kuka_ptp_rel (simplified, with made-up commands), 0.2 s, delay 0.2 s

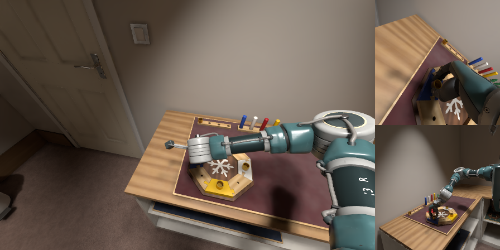R joints 88 30 -111 116 41 -79 108, 499 -20 60, 0 1 -100, 99 -16 -1, 19, tips 14 30 124, 24 62 125, 6 65 125, -10 43 56, -22 42 51. Torso joints 644. Base. Camera 136 2 609, 72 4 -70, 5 -100 0

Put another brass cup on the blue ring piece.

PTP_REL {A1 0.11, A2 0.16, A3 0.05, A4 0.11, A5 0.10, A6 0.01, A7 -0.12}
GRIP(21.0)
SET_thumb({thumb_x -1.0, thumb_y -12.6, thumb_z 3.2})
SET_index({index_x 1.0, index_y 5.8, index_z 1.1})
SET_middle({middle_x 0.0, middle_y 8.7, middle_z 3.0})
